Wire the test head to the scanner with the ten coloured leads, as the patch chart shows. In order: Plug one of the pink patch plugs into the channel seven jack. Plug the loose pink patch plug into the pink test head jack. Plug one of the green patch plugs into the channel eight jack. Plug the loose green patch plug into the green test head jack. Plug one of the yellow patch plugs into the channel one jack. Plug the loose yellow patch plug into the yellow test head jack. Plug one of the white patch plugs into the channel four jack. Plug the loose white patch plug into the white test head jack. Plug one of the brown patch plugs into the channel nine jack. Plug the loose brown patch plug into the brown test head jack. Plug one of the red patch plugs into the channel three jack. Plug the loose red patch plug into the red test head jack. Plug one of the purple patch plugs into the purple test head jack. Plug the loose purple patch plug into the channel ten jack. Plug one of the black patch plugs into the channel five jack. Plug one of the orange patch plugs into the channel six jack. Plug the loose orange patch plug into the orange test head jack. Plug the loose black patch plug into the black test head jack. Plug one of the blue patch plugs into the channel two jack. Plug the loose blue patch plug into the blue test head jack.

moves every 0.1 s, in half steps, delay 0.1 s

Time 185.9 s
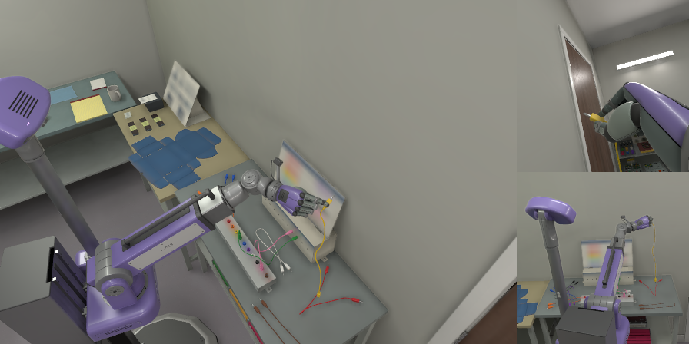C545 R541699415595531490510443418000t515539622i516560622m507533571r492529564l483531557e469712433

R468560528507494508500
R471564534507492508500t502519492i502482494
R473566538506492510500t503522490i502479492
R478566543507492511500t504525488i504475491
R482564547509494512500t505528486i505472489
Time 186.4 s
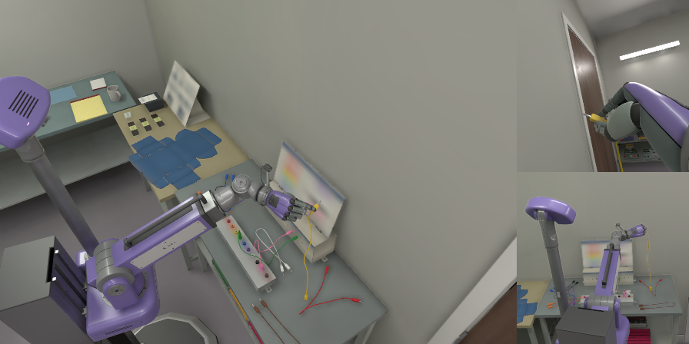C545 R534715424593538497518448416000t514539623i516560622m507533570r492529564l483531556e460721436

R482568554510492515500t505531484i506469487
R479574564510492515500t506535481i506468485
R471580573513490517500
R466584582515490518500
R461584586514490520500
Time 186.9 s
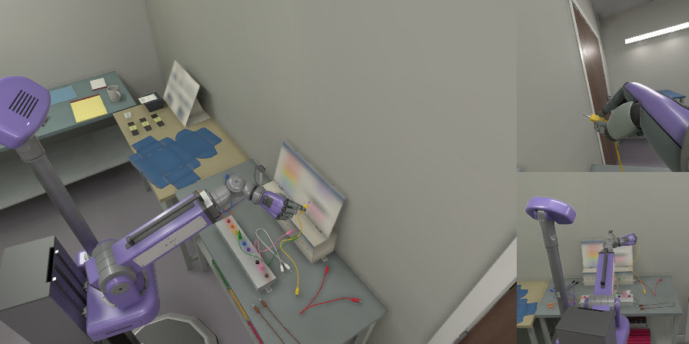C545 R529732438588547506528458414000t514539623i517559622m507533570r492529564l483531556e455730445

R459584587515490522500
R459584587515490522500
R458582584512492523500
R455584582511494525500
R450584582511494525500t508534480
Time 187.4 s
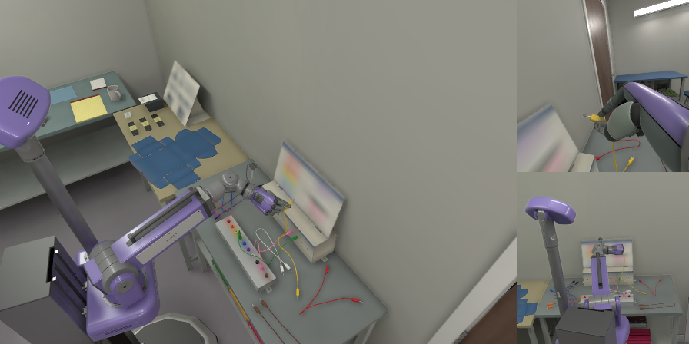C545 R517757463577561519541475412000t514539623i517559622m507533570r492529564l483531556e447739459

R448584578511494525500
R446582577508494526500
R450582578507496525500
R455584582504498525500
R460584585502498524500
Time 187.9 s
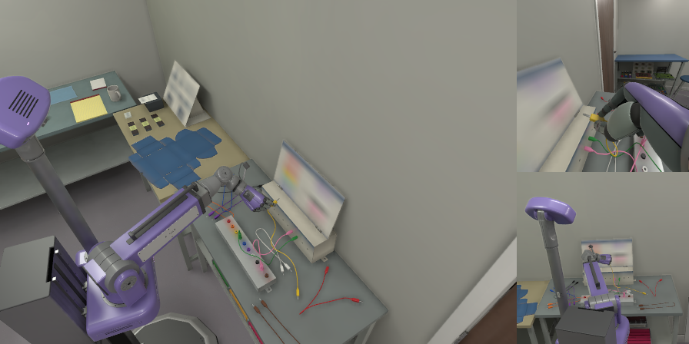C545 R504779484563573526548491413000t514539623i517560622m507533570r492529564l483531556e441748473

R460586588499498525500
R461584586499498522500
R461584586499498522500
R460586588497496521500
R461584586493496519500
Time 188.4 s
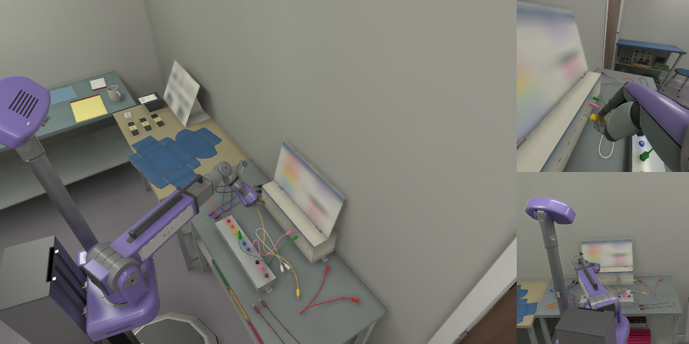C545 R494802507547584526549499413000t515539623i517560622m507533570r492529564l483531556e439759494

R464586586493496517500
R470588584493496517500
R488580569496498511500
R503570550
R512554530499498502500
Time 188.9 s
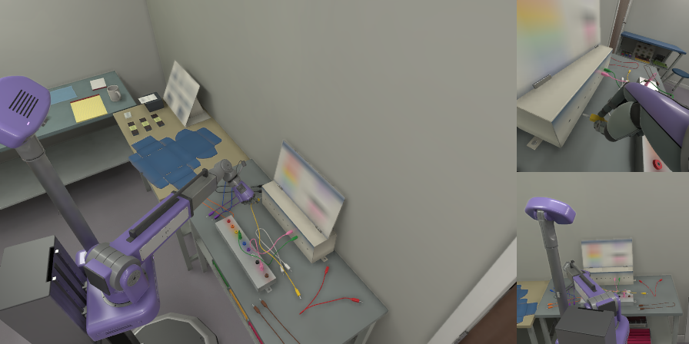C545 R487822526536591522551500414000t514539623i517560622m507533570r492529564l483531556e439774515

R513532514
R510512503
R503502499t507527486i504475490
Rt506519492i502484495r500500498l500500499
Rt505517493i502485496
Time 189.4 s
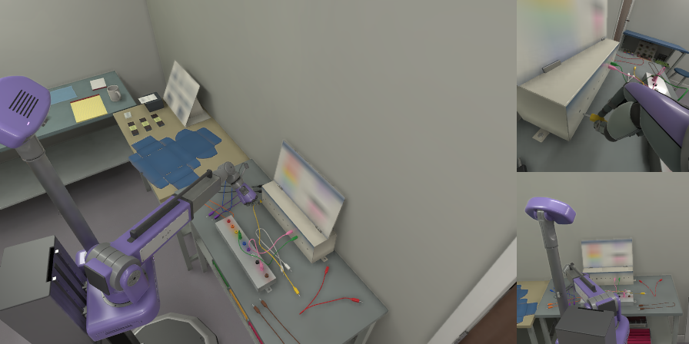C545 R489830531535591522552500415000t515539623i516560622m507533570r492529564l483531556e442781520

Rl500499500
Rt502517493
hold
R501496498
hold
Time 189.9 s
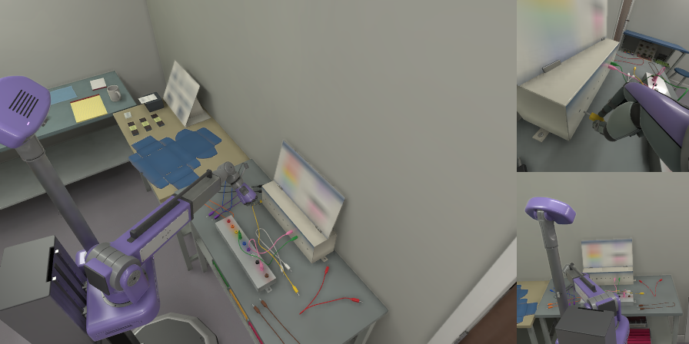C545 R489830531535591522552500415000t517539623i516560622m507533570r492529563l483531556e442781520

hold
hold
R501498498499498502500t501518492l501500501
R504498498497496505500
R506498497495492509500
R506500497495490509500
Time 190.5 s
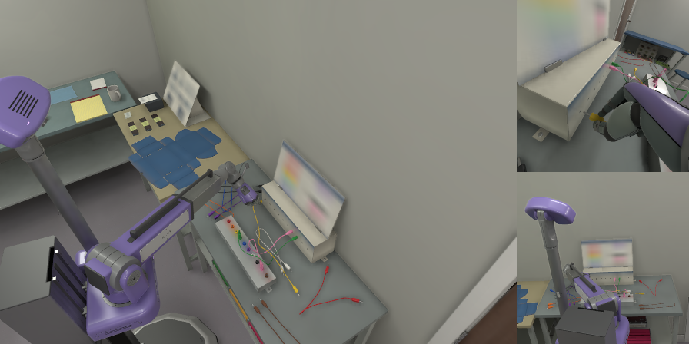C545 R489830531534592521553500415000t516538623i516560622m507533570r492529563l483531556e443781520

R507500500496492507500
R506498501
R508498502
R508498502
R510498503
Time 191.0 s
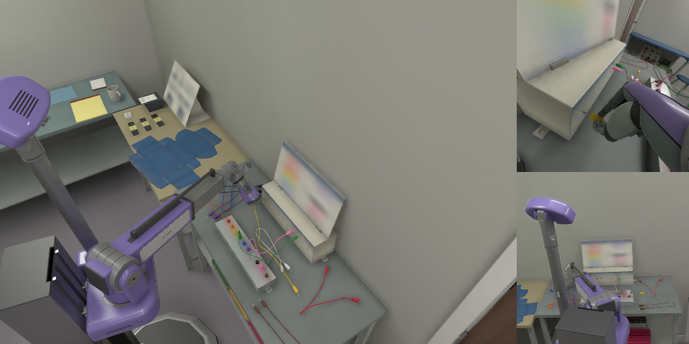C545 R491830531528594520557500418000t516538623i516560622m507533570r492529563l483531556e445780520

R509498505
R509498505
R510498503t503520491i503483495r499500500
R498498496t504525488i504478492
hold
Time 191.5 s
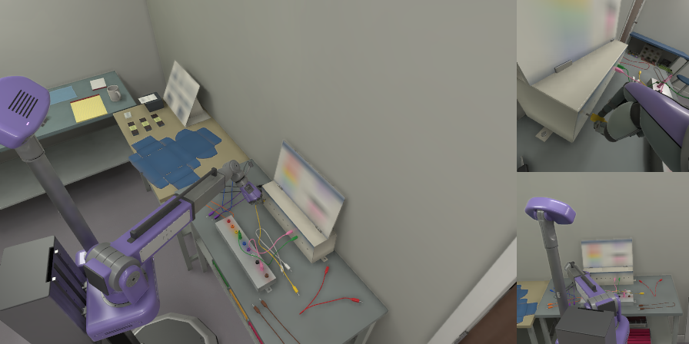C545 R493830532528594520557500418000t514539623i517560622m507533570r492529563l483531556e447780522

R497500498r500500499
hold
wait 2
R502498501502502501500t504530485i505472489
R505500503502506501500t506536479i507466484
R508500507500508500500t507539475i508461480
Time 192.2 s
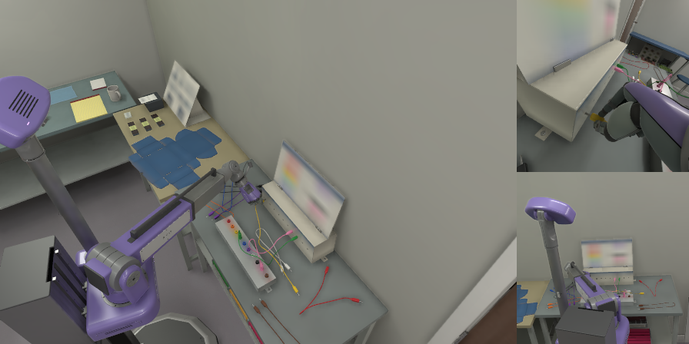C545 R492830532528594520557500418000t515539623i516560622m507533570r492529563l483531556e447780521

R509500508500510500500t508540473i509459478
R510500510500512500500
R510502510500514500500
R510502510500514500500i509460478
R511502509500512500500
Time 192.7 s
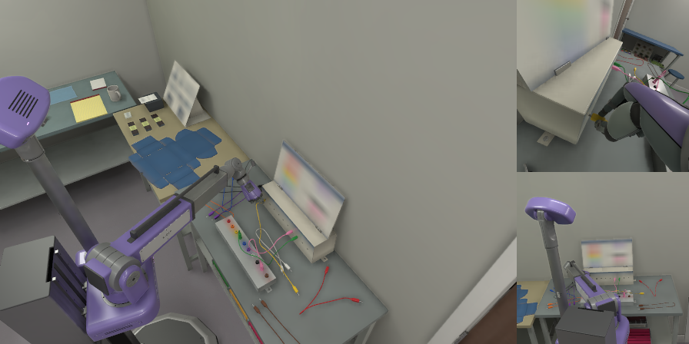C545 R494830534530594517549500413000t514541622i516561622m507533570r492529563l483531556e450780526

R513502510500510500500
R515504511500508500500t511537476i509459479
R514504512
R515504511503502499500t510537475i509457478
hold
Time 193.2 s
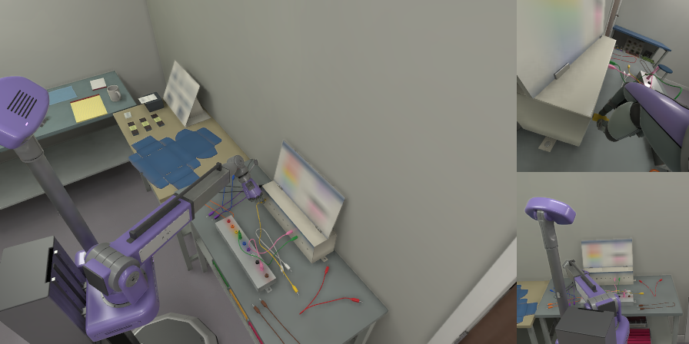C545 R495830535531594514540500409000t511544621i515564622m506533570r492529563l483531556e452781531

hold
hold
hold
R511506509500502500500
R513508510500506500500
R512508511501508498500
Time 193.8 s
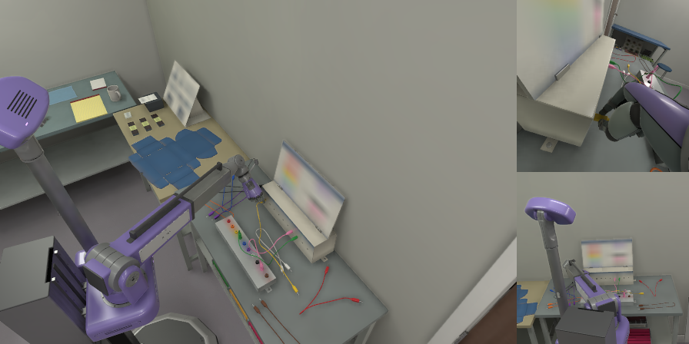C545 R495830535531594513539500408000t509545620i515564623m506533570r492529563l483531556e453781531

R515506511503508499500
hold
R510504506502502501500
hold
hold
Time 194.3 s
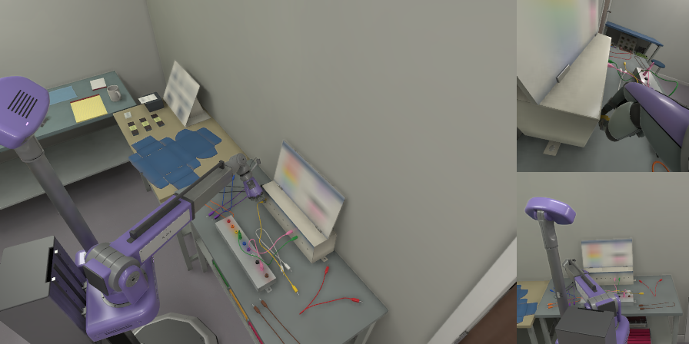C545 R496831536532594512532501405000t508546619i515565623m506533570r492529563l483531556e455781534

hold
R505506503t506519491i504476493
R503506499t500501500i500499500m500500499r500500499l500500499
R501506498t500499500i500501500m500501500r500499500l500499500
R501506498i500501500m500500499r500500501l500500501
R499504497t500500499m500500499r500500501l500500501
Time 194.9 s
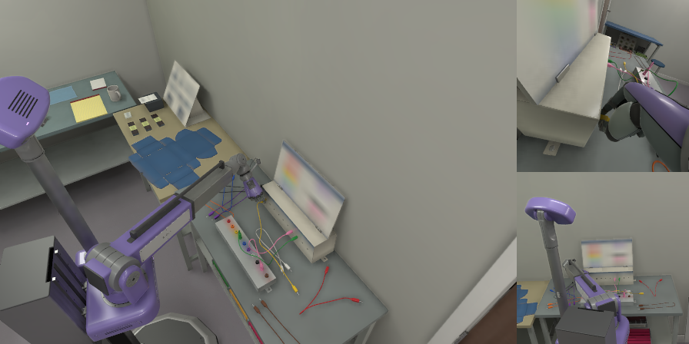C545 R496831536532594512532501405000t508544620i515566623m506533571r492529563l482530556e455781534

Rt500500499i500501500r500501500
Rt500496499i499505500m500500501
Rt503488501i499507500m500501503r499501506l501499505
Rt505485502i500505500m501500508l500501508
Rt505489502i500501500m500500510r499500504l500501506
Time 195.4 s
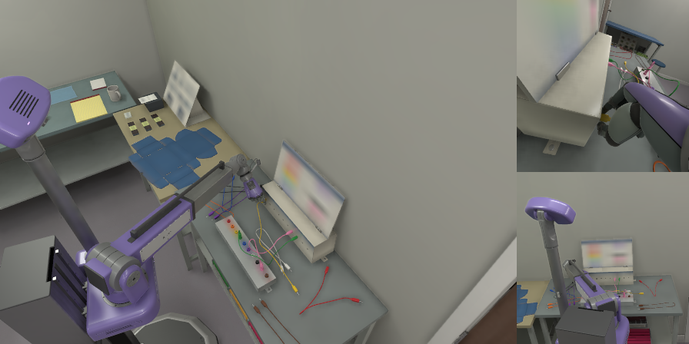C545 R496832536532594512533501406001t510536620i515572623m506534573r492529567l482530559e454781533

R496492495i500498500m500502510r500500506l500502508
R492484491500502500500t502499501i500497500m500503505r500500505
R486472488i500497500m500503504l500501506
R482464487i500497500m500501503r500501503l500501502
R472460481i500497500m500500503l500501502
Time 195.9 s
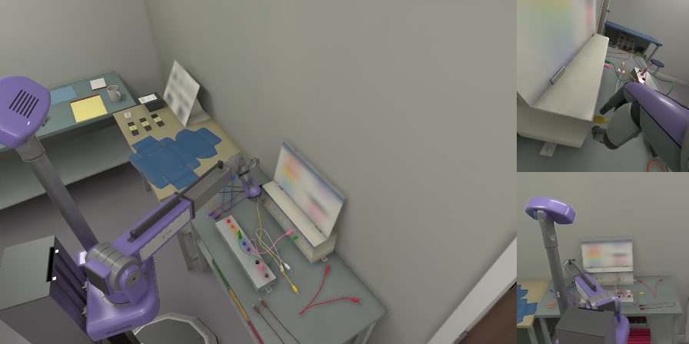C545 R494828534532594512532501405009t515528622i515569623m506536584r492530576l482531568e453779532

R459464474500498500500m500500502r500501502l500501502
R453474470500496500500
R454486471
R465492477500498500500
R477496484500498500500
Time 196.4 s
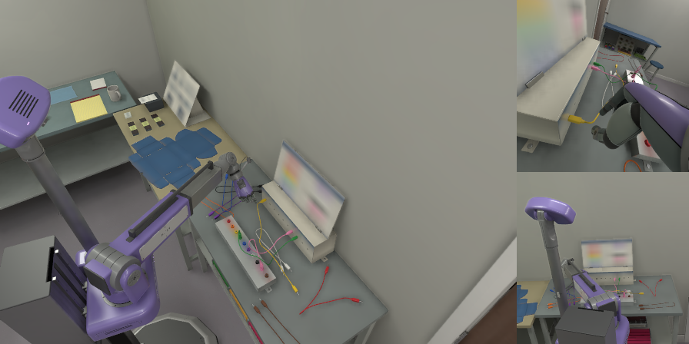C545 R484822529532594513534501406008t515529622i515567623m506536586r492531578l481532570e444773526

R489498491
hold
hold
B499499500
B494493500
B484482500
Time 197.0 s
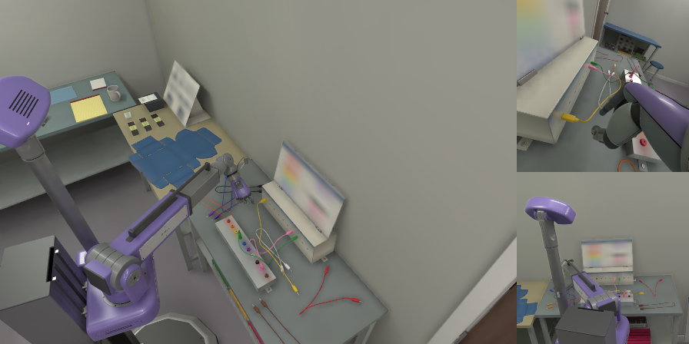C545 R482822527532594513535501406008t515529622i515567623m506536586r492531578l481532570e441773524

B474470500
B468463500
R498496496 B468463500
B475471500
B485483500
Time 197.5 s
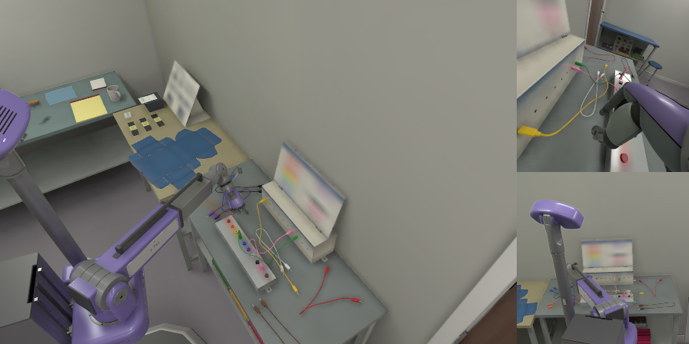C545 R475821509532594513535501406008t515529622i515567623m506536586r492531578l481532570e434772506

hold
hold
hold
hold
hold
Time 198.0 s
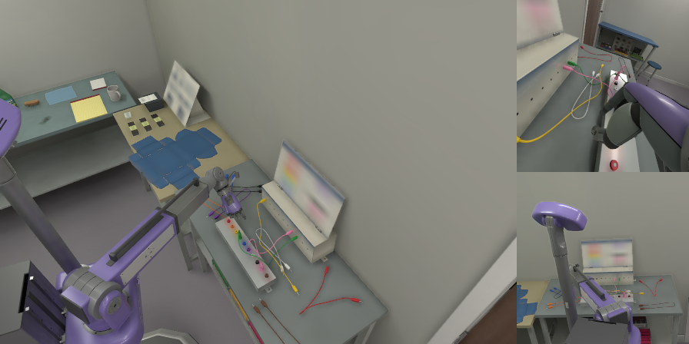C545 R473822505532594513535501406008t515529622i515567623m506536586r492531578l481532570e432773501

R501488494503502499500
R506478490504506498500
R515462474506512497500
R527454458509520496500
R542454436512530495500
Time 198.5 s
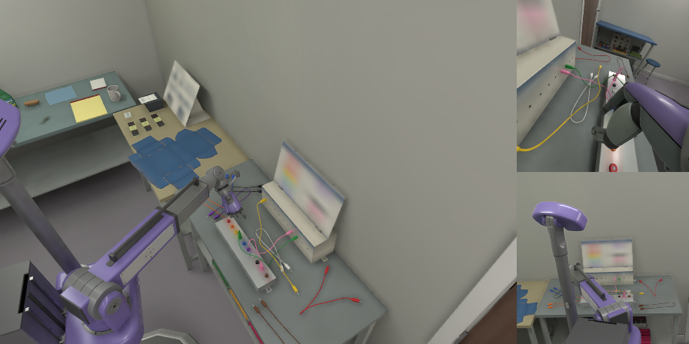C545 R473819503533593513532502405008t515529622i515567623m506536586r492531578l481532570e433769499

R553462424512540495500
R562474413511548497500
R562484413508552498500
R561492415507556500500
R560496417505556499500
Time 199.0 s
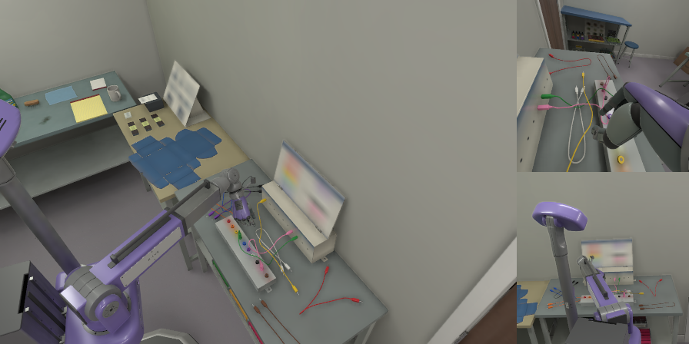C545 R487810484541591509496512401008t515529622i515567623m506536586r492531578l481532570e449761487

R561498415503558499500
R560498417501556498500
R561498415501558498500
R561500415498556499500
R564506414498554499500
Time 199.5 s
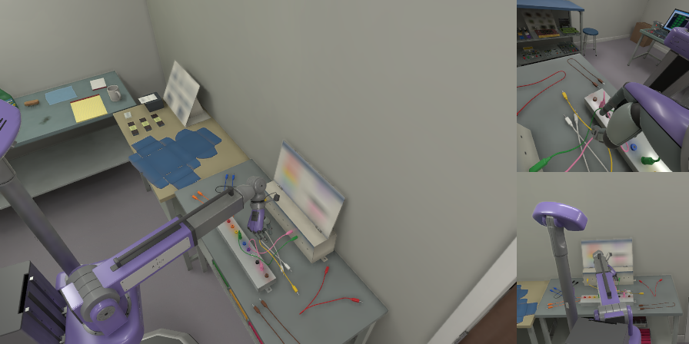C545 R503810462542590491449515415008t515529622i515567623m506536586r492531578l481532570e474760475

R565512413498550499500
R564528414498546499500
R559544419497540498500
R545574438494530503500
R529596459492520509500
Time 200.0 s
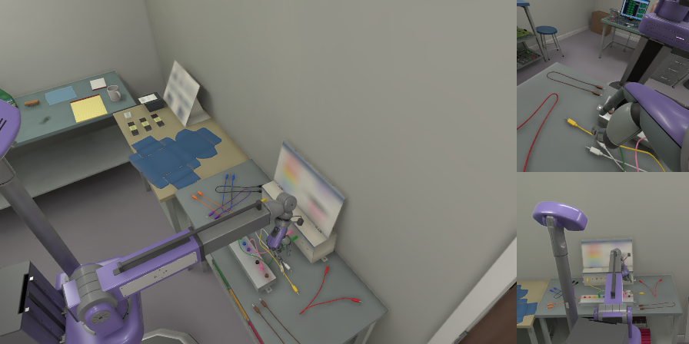C545 R517814442535590474420515441008t515529622i515567623m506536586r492531578l481532570e501766459

R519598472493510512500
R513582478495506509500
R508556482497502505500
R505534487
R502514492
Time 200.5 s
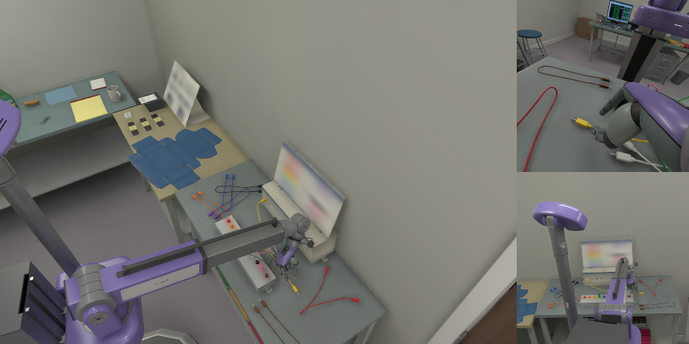C545 R524837433525590465412505452008t515529622i515567623m506536586r492531578l481532570e512787455

hold
R499498497
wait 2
R500500496
R503504490
R508510482
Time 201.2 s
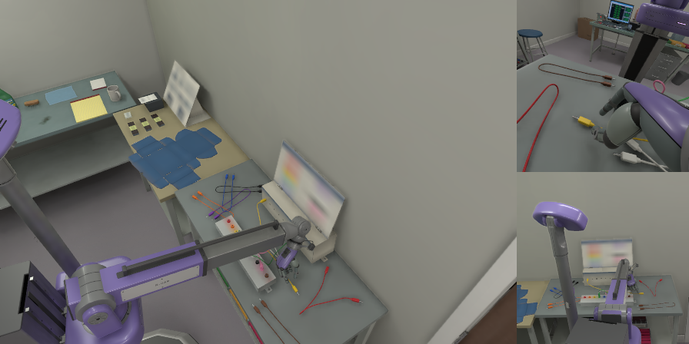C545 R524839432525590465413505452008t515529622i515567623m506536586r492531578l481532570e513789454

R511514477502500501500
R511520477
R509522480
R505520487
R501514491
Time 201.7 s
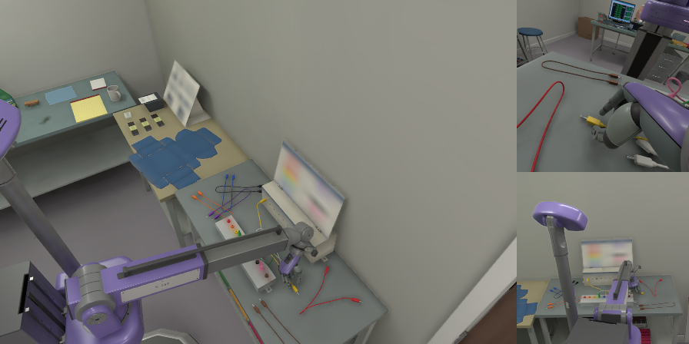C545 R527844427524591465412505452008t515529622i515567623m506536586r492531578l481532570e515793450

R498506496
hold
hold
hold
R499500497t500502500i500497500
R499504497t500505500i501494499
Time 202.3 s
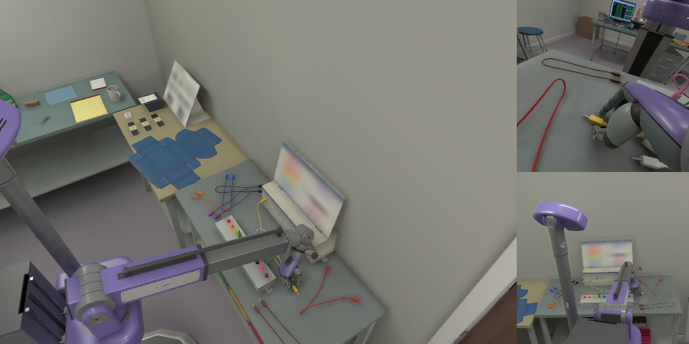C545 R527846426524591465412505452008t515529622i515567623m506536586r492531578l481532570e516795449

R499506497
R498504499t500505500
Rt500505500i500502501
hold
Rt499505499
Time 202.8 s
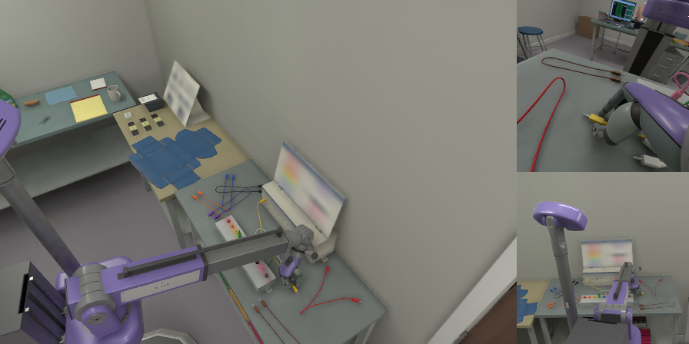C545 R527847427524591465413505452001t516533622i516562622m506536586r492531578l481532570e516796450

Rt499506500i500498500
Ri500495499
Rt498505499
R499502497t498502499i500499500
Rt500512495i502490498m500499498r500500498l501500499
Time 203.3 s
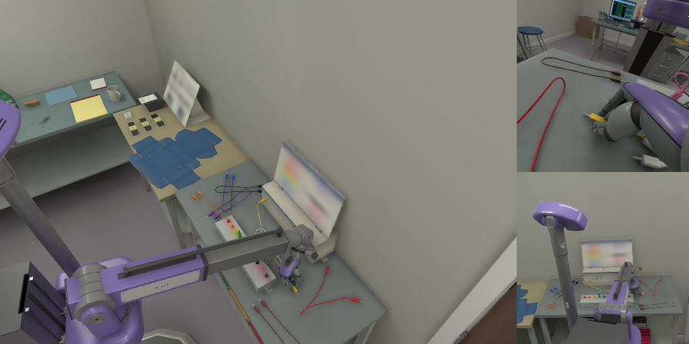C545 R527847427525591465413505452000t517537623i516561622m506536586r492531578l481532570e516795450

Rt501522490i503480494m500498496r500499496l502499496
Rt502528486i505473490m500498496
Rm500498496r500499496l502499496
Rt502529485i505474489m500498496r500499496l501499496
Rm500499496r500499496l501499496
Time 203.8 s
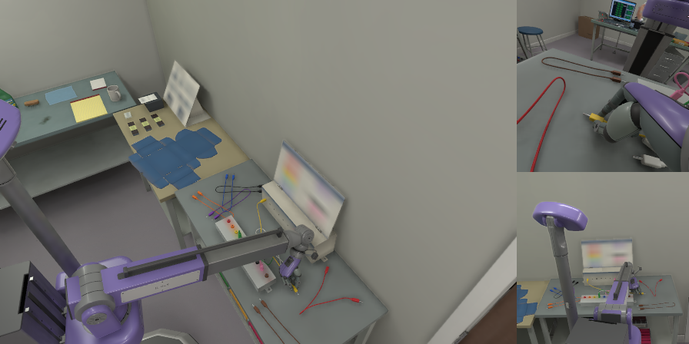C545 R527847427524591465413505452000t517538622i516559622m506534582r492530574l483531565e516796450

R499494497m500499496r500499496l501499496
R499484497m500499496r500499496l501500496
R497462498503496499500t502525488i504477491m500499496r500499496
R494438499505488496500t501518493i502485495m501499496r500499496l500500498
R493416500508474493500t501514495i502488497m501499496r500499496l500500498
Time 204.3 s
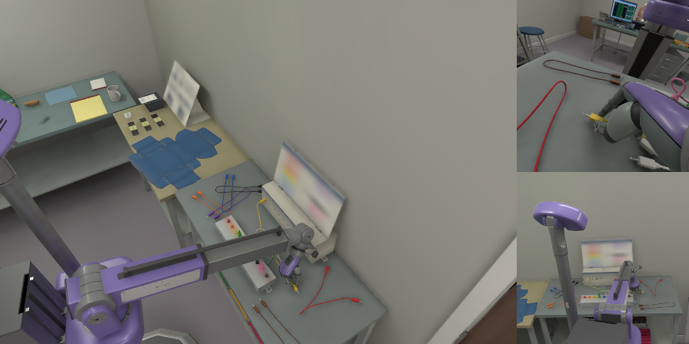C545 R527842427525591467413506450000t516539622i517560622m506533576r492528568l484530559e515793449

R492400502509460492500m500499496r500500496
R489396507509446492500m500500496l500501499
R481402517507436492500t501515494i502486496
R473422531502432497500t501519492i502483495m500501498r500501498
R467442545496430500500t502521490i503480493
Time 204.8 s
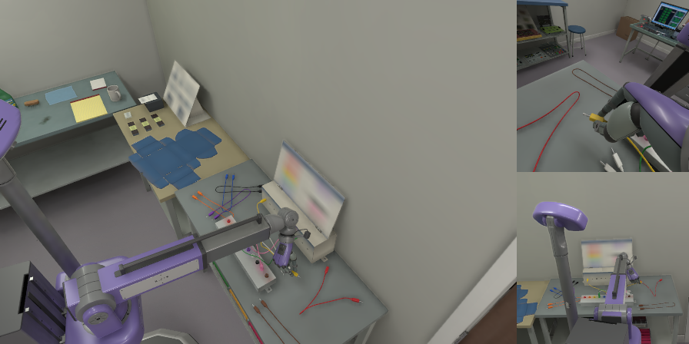C545 R525821429539591486437515423000t516538622i517560622m507532571r492528565l483531557e498770448

R466458554489426503500t503524488i504478492m500500499r499501498
R464472558485426505500t503526487i504476491
R464482558482426508500t503523489i504478492
R463486560477426508500t502521490i503480493r500500498
R463490560474426508500t502523489i503478492
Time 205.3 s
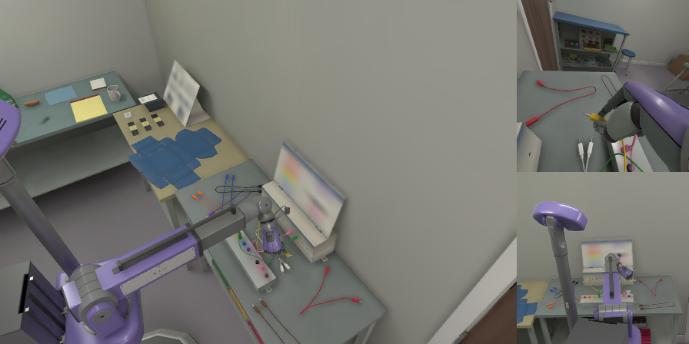C545 R516810445538593503502503400000t516539622i516560622m507532570r492529564l483531557e475763455

R466494559472430509500t503525487i504475490
R467498557467430509500t504528486i505472489
R467498557464432509500
R465498556463432508500
R466498559461432507500t506528486i504473489
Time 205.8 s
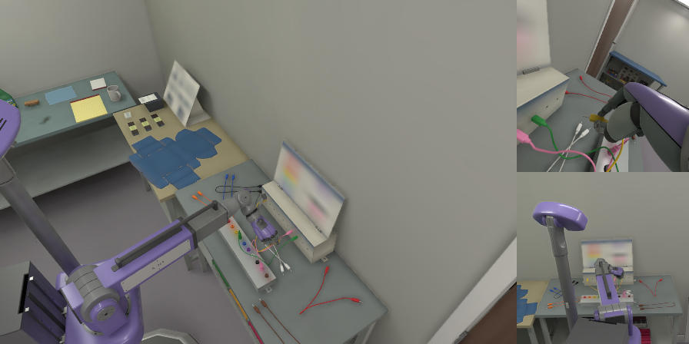C545 R507810461529596497560479423000t515539622i517560622m507532570r492529564l483531556e457766463

R466498559458434505500
R464500558457436503500
R462500557455436502500
R461500556453438501500
R458500557452440500500
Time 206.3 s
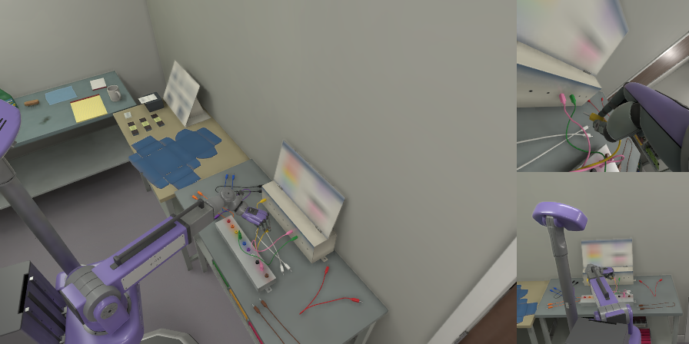C545 R499810474531593479589464473000t517539622i516560622m507532570r492529564l483531556e442770469

R453500556448442498500
R448500553447442495500
R446500550448444493500
R437502544448444493500
R431502536449446491500
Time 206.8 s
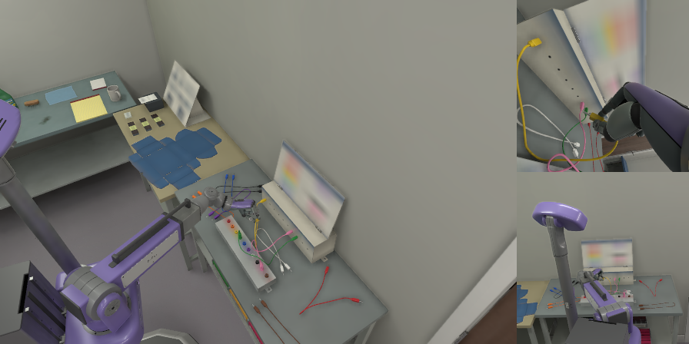C545 R487809489552575459584465542000t517539622i516560622m507532570r492529564l483531556e427775473

R422500522450448490500
R414500505450448487500
R412514493450452487500
R415534488450456490500
R439556490462468494500
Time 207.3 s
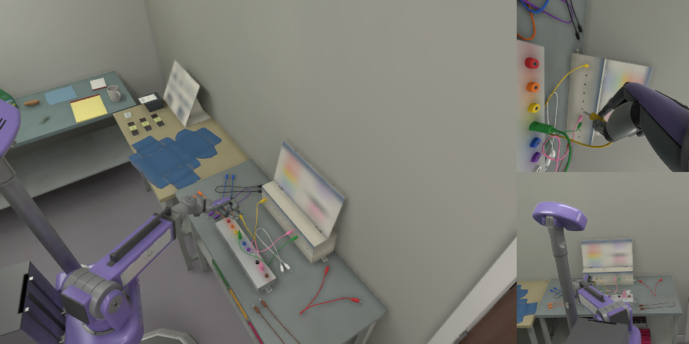C545 R467811493577548459552488585000t518539622i516560622m507532570r492529564l483531556e407779467

R471572495478482499500
R497570501
R505552503499500502500
R504528500
Rt501521490i503480493l501500500
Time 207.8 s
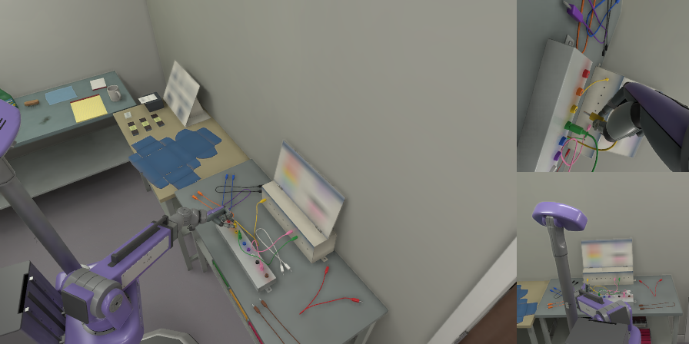C545 R462825493583541462542500591000t518539622i516560622m507532570r492529564l483531556e401792464

Rt500513495i502488497
R501498498500500500500
hold
Rt501514494
hold
